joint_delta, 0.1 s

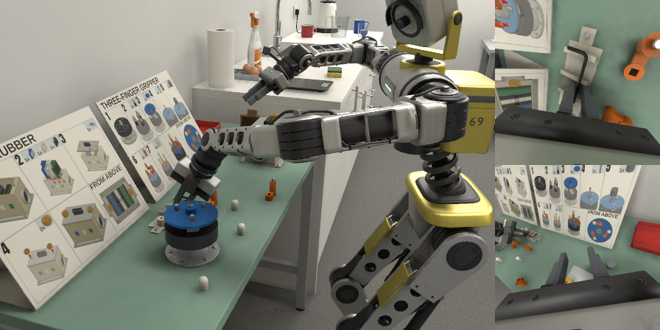R joints 54 88 -53 128 -111 40 26, 471 -287 205, 75 32 -58, 39 -92 0, 37. L joints 86 22 -107 73 -114 54 -39, 619 107 24, 48 -4 -88, -85 21 -48, 14. Torso joints 369. Base. Camera 371 1171 603, 6 -92 -39, -100 -7 1

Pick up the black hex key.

L500500500500500500500486 B500500500
